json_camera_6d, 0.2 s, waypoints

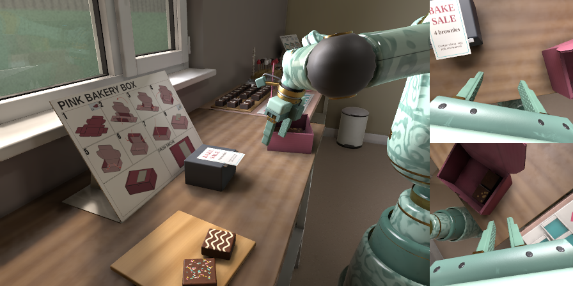R 352 -217 1212, -26 97 0, -62 -16 77, 24. L 167 -19 819, -18 81 56, 71 -29 65, 70. Base. Camera 425, 0 -92 -39
{"right": {"position": [0.352, -0.217, 1.212], "rotation": [-0.743, -0.201, -0.638, -0.616, -0.165, 0.770], "gripper": 0.024}, "left": {"position": [0.167, -0.019, 0.819], "rotation": [-0.684, -0.511, 0.521, 0.706, -0.285, 0.648], "gripper": 0.070}, "base": [0.000, 0.000, 0.000]}

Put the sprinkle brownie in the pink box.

{"right": {"position": [0.353, -0.217, 1.212], "rotation": [-0.744, -0.200, -0.638, -0.616, -0.165, 0.770], "gripper": 0.024}, "left": {"position": [0.139, 0.006, 0.765], "rotation": [-0.596, -0.536, 0.598, 0.787, -0.244, 0.566], "gripper": 0.070}, "base": [0.000, 0.000, 0.000]}
